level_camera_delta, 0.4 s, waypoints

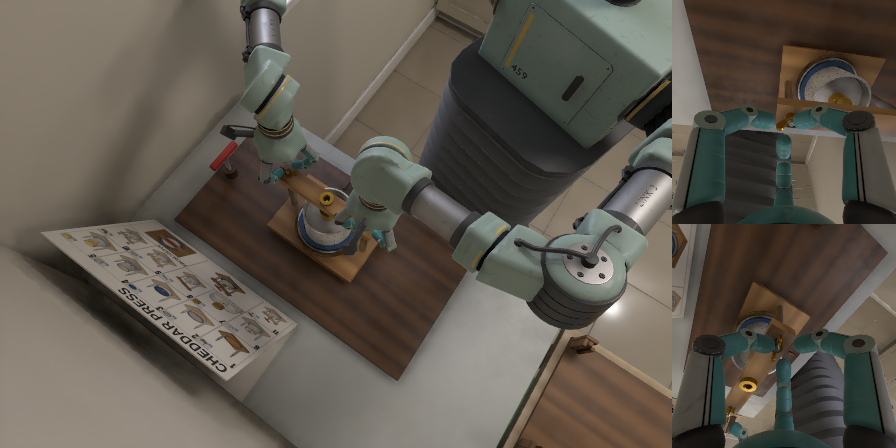R -100 833 429, 0 100 0, 57 0 82, 24, tips 0 -20 132, 18 10 132, -17 9 132. L 65 831 300, 0 100 0, -100 0 -2, 24, tips 0 20 133, 17 -10 133, -17 -10 133. Base. Camera 1031, 0 94 35, 100 0 0

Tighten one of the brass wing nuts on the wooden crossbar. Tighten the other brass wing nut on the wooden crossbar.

R496512498499456500499i501501501m500500499 L502512502500457500500t500500500i500500500m500500500 B500500500
